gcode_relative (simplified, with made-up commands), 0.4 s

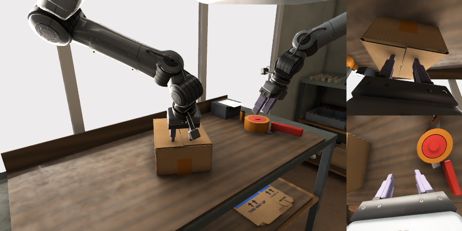R 395 -311 1008, 29 26 -92, 27 -95 -18, 56. L 321 59 992, 49 -11 -86, 22 97 0, 48. Base. Camera -332 300 1325, 89 -29 -35, -32 -95 -3

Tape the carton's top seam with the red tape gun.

T1 G91 G1 X30.8 Y-100.8 Z-17.6 A-6.5 B-5.8 C9.0 S55.9
